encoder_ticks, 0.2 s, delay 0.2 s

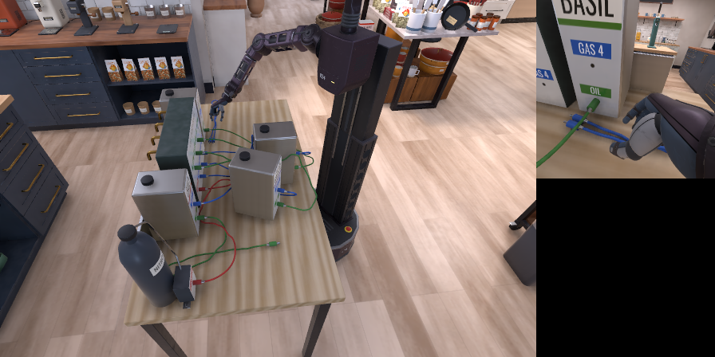R joints 41 72 -97 65 66 18 75, 439 -478 921, 35 46 -82, 81 -58 2, 22, tips 12 15 105, 13 63 105, 6 37 63, -9 34 56, -18 33 50. Torso joints 852. Base. Camera 961 800 1830, -39 -58 -71, -83 56 0
2516,2868,939,2788,2802,2252,2896,22,12,15,105,13,63,105,6,37,63,-9,34,56,-18,33,50,852,0,0,2048

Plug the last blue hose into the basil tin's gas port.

2516,2760,916,2652,2770,2275,2957,22,13,15,105,13,64,105,6,37,63,-9,34,55,-18,33,51,852,0,0,2048
